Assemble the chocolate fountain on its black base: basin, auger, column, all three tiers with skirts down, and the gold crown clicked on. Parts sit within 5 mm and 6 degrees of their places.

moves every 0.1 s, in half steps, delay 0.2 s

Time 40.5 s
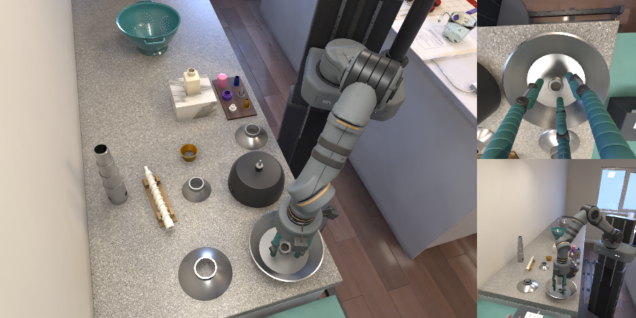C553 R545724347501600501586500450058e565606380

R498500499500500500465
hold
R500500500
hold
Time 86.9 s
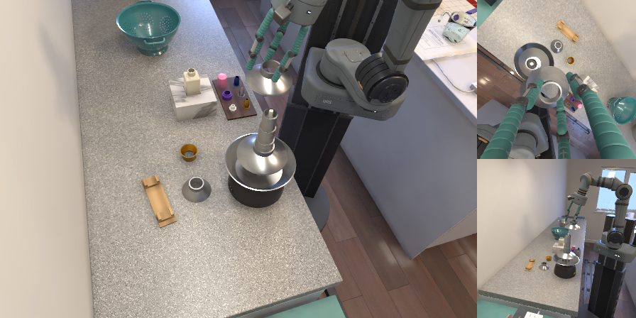C553 R520631411472596494408472471058e595575432

R504518430
R501520458497496501500
R500514482
R501504494
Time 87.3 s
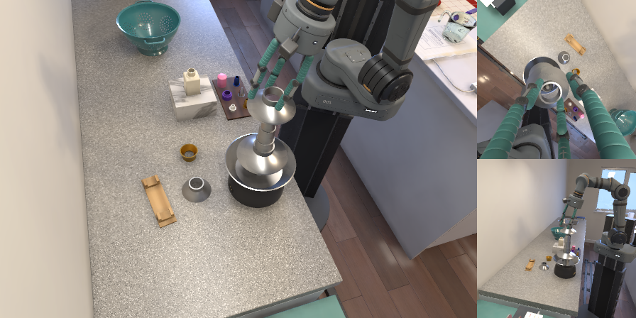C553 R521634396473596493410472467058e592575429

hold
R500498500500500500500
hold
hold
R501520512
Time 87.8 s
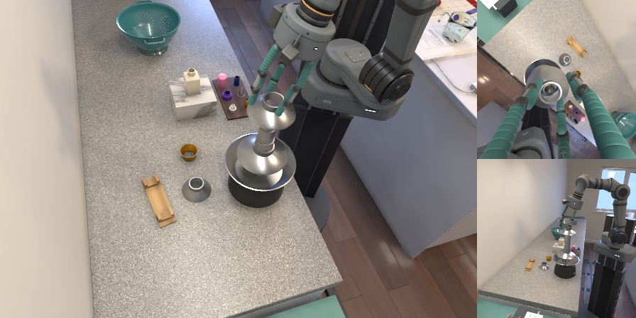C553 R521635395472596492410471467058e592576429

R502542521
R503560520
R502566510
R501562503
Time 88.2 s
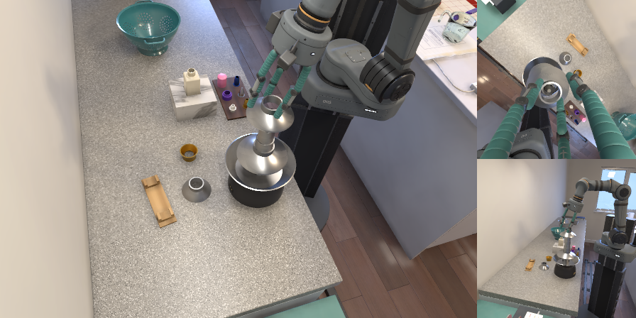C553 R521641397472596491410471467058e594575430

R503550499
R502526501
hold
hold
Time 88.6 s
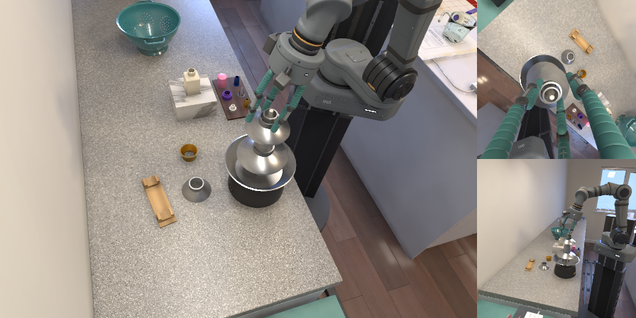C553 R522654398473596492410471467058e594576430

hold
R499508497
R499516497
R501520498
R500520500
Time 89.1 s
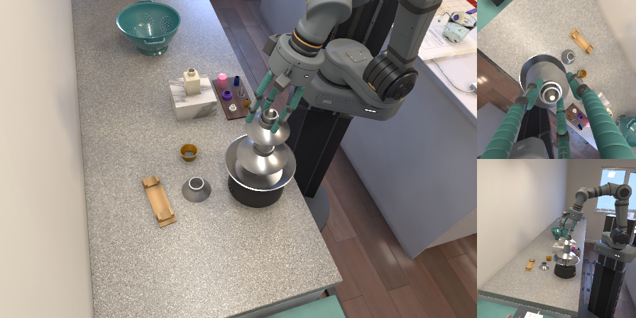C553 R522655398472596492410471467058e594576430

R500524500
R500528500
R500530500
R500530500
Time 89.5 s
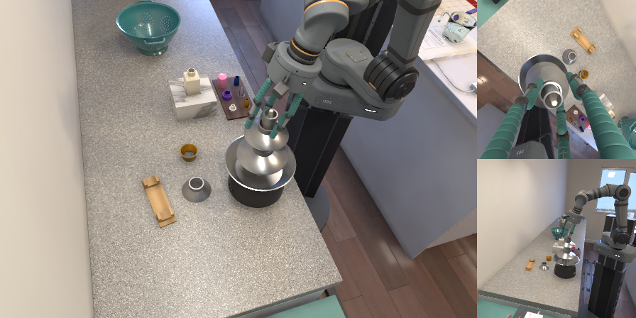C553 R522660398472596492410471467058e593576430

R500528500
R502522501
hold
R500502500
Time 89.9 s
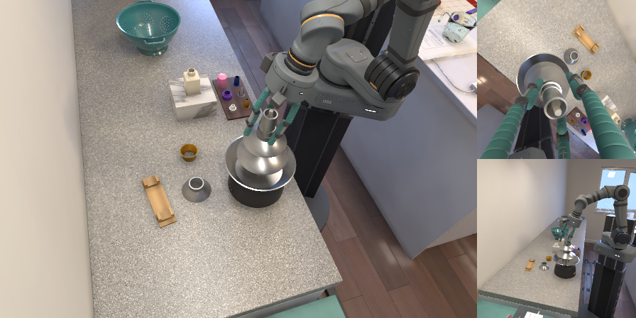C553 R522665398472596491410471467058e592577429

R500500500
hold
R500500500500500500523
hold
hold
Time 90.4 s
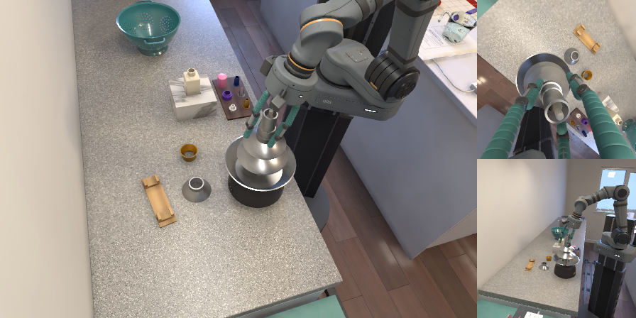C553 R522667398472596491410471467058e592577429

hold
hold
hold
hold
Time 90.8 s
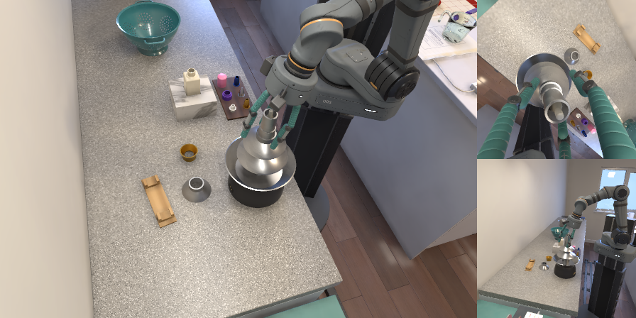C553 R522667398472596491410471467079e592577429

hold
R500470500
R500438500
R500418500
R498416499500500500493
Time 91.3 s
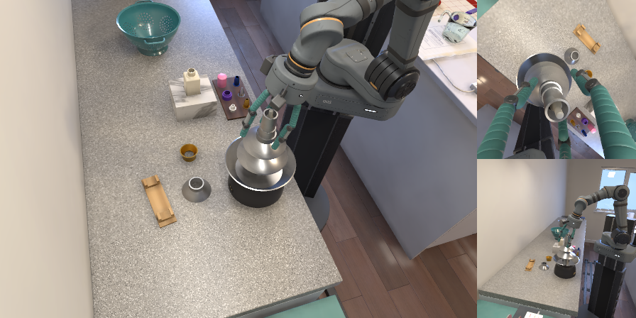C553 R522663398472596491410471467081e593576430

R486426497502498501500
R469444495503496499500
R440476490503488499500
R418506485504480502500
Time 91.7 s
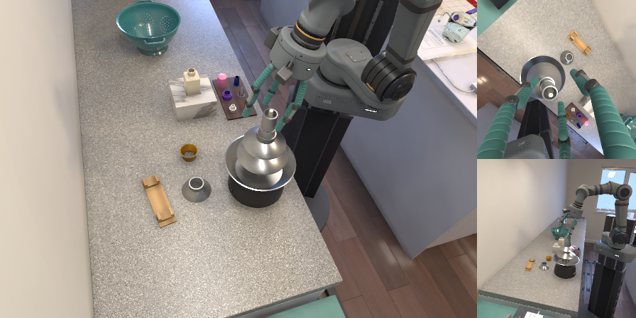C553 R521647398472596492411470466077e594575430

R404528482503474504500
R404538482501472503500e416522475
R417548487501470503500e427530481
R434560489498466504500e437524490
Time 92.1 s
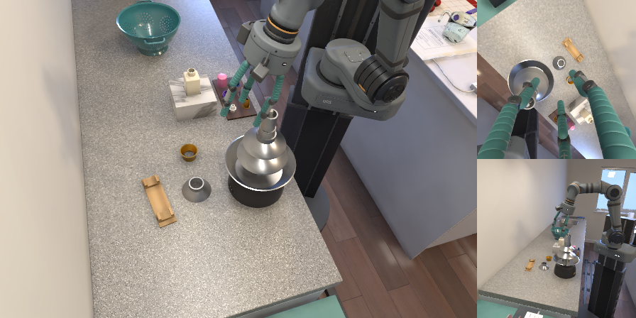C553 R503648394473596490417471452074e575579423

R451572491498466504500e449520494
R461584493496466503500e456524498
R472594493495468502500
R480600494495468502500
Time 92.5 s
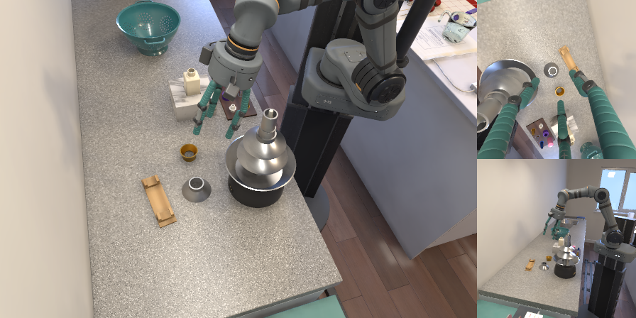C553 R490661392475596484431471433074e562584421

R482602495495468502500
R482606495493468501500
R482606495493472501500
R483602498493476501500
